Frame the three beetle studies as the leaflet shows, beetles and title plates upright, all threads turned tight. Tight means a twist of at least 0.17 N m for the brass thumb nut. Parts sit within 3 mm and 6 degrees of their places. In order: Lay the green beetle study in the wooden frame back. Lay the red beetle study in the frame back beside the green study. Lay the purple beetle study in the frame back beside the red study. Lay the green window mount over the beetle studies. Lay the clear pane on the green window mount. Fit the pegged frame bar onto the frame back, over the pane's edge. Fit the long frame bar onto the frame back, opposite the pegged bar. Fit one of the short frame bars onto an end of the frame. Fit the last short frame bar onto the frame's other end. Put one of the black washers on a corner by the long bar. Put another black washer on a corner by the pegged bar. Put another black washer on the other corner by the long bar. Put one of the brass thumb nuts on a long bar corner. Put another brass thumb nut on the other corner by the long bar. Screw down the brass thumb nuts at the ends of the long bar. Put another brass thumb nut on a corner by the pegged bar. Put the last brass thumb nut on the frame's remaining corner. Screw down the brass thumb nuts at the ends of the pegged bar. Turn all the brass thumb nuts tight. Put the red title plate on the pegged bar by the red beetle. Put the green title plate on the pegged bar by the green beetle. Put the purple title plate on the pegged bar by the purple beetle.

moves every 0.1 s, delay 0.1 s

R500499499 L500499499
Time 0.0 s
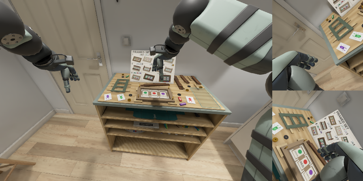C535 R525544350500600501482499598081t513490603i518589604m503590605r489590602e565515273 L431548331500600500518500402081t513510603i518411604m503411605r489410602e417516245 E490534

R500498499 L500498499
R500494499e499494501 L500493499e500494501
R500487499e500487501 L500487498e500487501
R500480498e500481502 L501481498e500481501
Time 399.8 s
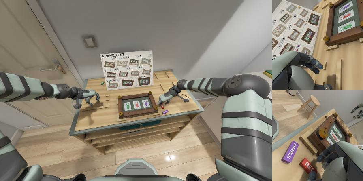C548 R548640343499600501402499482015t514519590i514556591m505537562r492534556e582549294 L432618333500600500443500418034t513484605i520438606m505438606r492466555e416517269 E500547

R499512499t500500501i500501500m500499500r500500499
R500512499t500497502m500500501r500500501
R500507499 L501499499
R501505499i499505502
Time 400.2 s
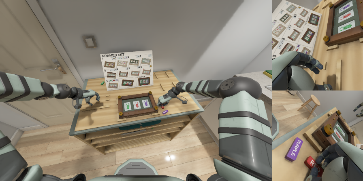C548 R548645343499600501402499482007t515525589i515553590m505536562r492534554e582553296 L432618334500600500443500418034t513484605i520438606m505438606r492466555e416517269 E500547

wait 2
Rt500501500i500499500
Rt500505500i500496500
hold
R500500499i501495501
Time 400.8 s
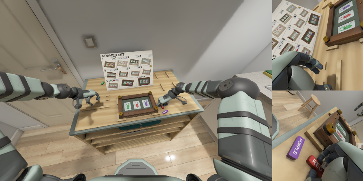C548 R548646343499600501402499482011t515523591i514556591m505537563r492534555e581554296 L432618334500600500443500418034t513484605i520438606m505438606r492466555e417517269 E500547

Ri501495501
hold
R501501498t500498499i500499499m500500499
R501500498t500502498i500496497m500500498r500500499
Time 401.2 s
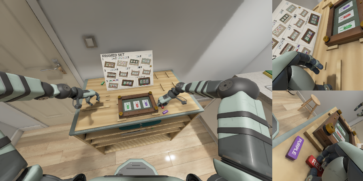C548 R548646343499600501402499482006t515526591i515552592m505537563r492534555e582554296 L432618334500600500443500418034t513484605i520438606m505438606r492466555e417517269 E500547

R502494498t501505497i501494496m500500497r500500497
R501485499t501507497i501494497
R500471499500504500500t501507497i501493497m500500497
R497460498500510500500r500500498
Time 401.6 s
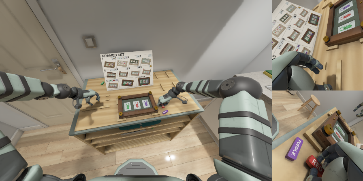C548 R548645343499600501402499482005t515526590i515551591m505537561r492534554e582552295 L432618333500600500443500418034t513484605i520438606m505438606r492466555e416517268 E500547

R489457494500516500500m500500497r500500498e509467480
R478462488500521500500t500507497r500500498e507466477
R462476480500524500500m500500497r500500498e500470481
R448490474499526500500e490476488
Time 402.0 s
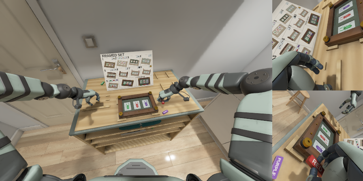C548 R543628341499600501400499504005t515526590i515551591m505537557r492534551e585538287 L432618333500600500443500418034t513484605i520438606m505438606r492466555e416517269 E500547

R441497470499527499500m500500498r500500498e482480494
R440499469500528499500t501507497m500500498r500501498
R440499469500528500500
R441499470500528500500
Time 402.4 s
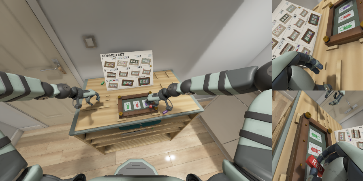C548 R520625329500600500409500542005t515526590i515551591m505537555r492534549e578528283 L432618334500600500443500418034t513484605i520438606m505438606r492466555e417517269 E500547

R443499471500527500500m500501499r500501499
R447498473501525500500
R458499478501520501500
R471499484500514501500
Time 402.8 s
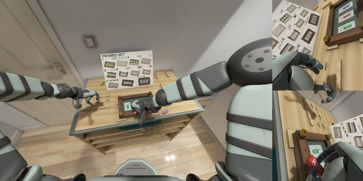C548 R497625317501600500431501573005t515526590i515551591m505537553r492536547e553521282 L432618334500600500443500418034t513484605i520438606m505438606r492466555e417517269 E500547

R486499492500508501500
hold
hold
hold
